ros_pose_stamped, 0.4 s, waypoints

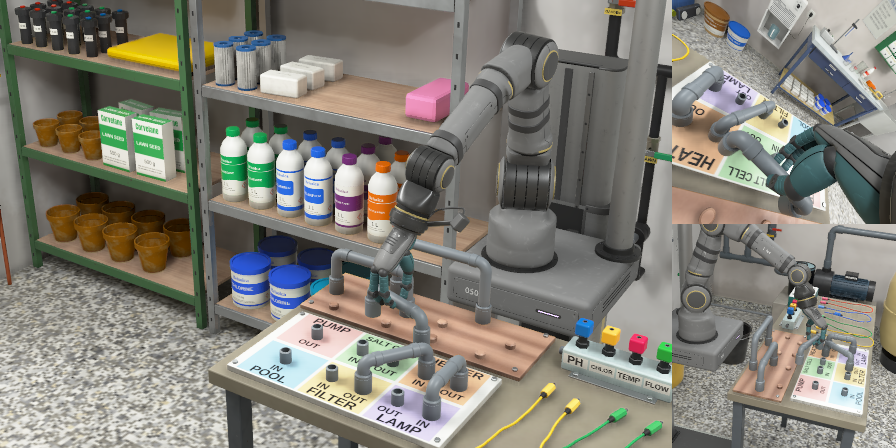R 485 -36 968, -17 7 -98, 91 -37 -18, 14, tips 13 26 104, 18 53 105, 4 53 105. Base. Camera 1722 659 1752, -76 -50 -42, -55 84 0
pose: {position: {x: 0.4846, y: -0.0358, z: 0.9685}, orientation: {x: -0.826, y: -0.557, z: 0.049, w: 0.076}}
gripper: {position: 0.0141}
thumb: {thumb_x: 0.0131, thumb_y: 0.0263, thumb_z: 0.1041}
index: {index_x: 0.0184, index_y: 0.0526, index_z: 0.1049}
middle: {middle_x: 0.0038, middle_y: 0.0534, middle_z: 0.1046}
base: {forward: 0.0000, left: 0.0000, turn_left: 0.000}

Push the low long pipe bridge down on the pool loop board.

pose: {position: {x: 0.5672, y: -0.1083, z: 0.9716}, orientation: {x: -0.901, y: -0.425, z: 0.036, w: 0.079}}
gripper: {position: 0.0002}
thumb: {thumb_x: 0.0147, thumb_y: 0.0428, thumb_z: 0.0986}
index: {index_x: 0.0176, index_y: 0.0427, index_z: 0.1014}
middle: {middle_x: 0.0032, middle_y: 0.0486, middle_z: 0.1028}
